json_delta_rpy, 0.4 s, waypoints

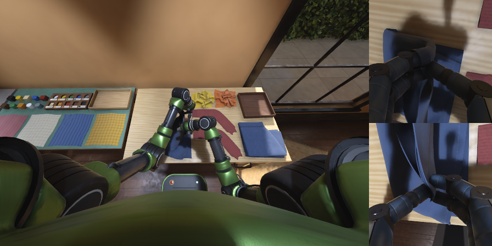R 426 4 950, 17 24 -96, 1 -97 -24, 0, tips 0 -7 141, 12 7 144, -12 7 144. L 571 3 949, 13 23 -96, 1 -97 -23, 0, tips 0 3 140, 12 -9 144, -12 -8 144. Base. Head 0 62. Camera 98 -1 1694, 47 0 -88, 0 -100 0

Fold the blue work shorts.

{"right": {"position": {"x": -0.1, "y": -37.7, "z": -44.5}, "rotation": {"roll": 7.9, "pitch": 1.8, "yaw": 0.1}, "thumb": {"thumb_x": 0.0, "thumb_y": 22.1, "thumb_z": -13.4}, "index": {"index_x": 0.0, "index_y": -17.8, "index_z": -9.2}, "middle": {"middle_x": 0.0, "middle_y": -17.7, "middle_z": -8.4}}, "left": {"position": {"x": -0.2, "y": -37.6, "z": -43.6}, "rotation": {"roll": 7.9, "pitch": 2.1, "yaw": 0.2}, "thumb": {"thumb_x": 0.0, "thumb_y": -18.7, "thumb_z": -11.3}, "index": {"index_x": 0.0, "index_y": 19.6, "index_z": -9.8}, "middle": {"middle_x": 0.0, "middle_y": 18.7, "middle_z": -9.7}}}
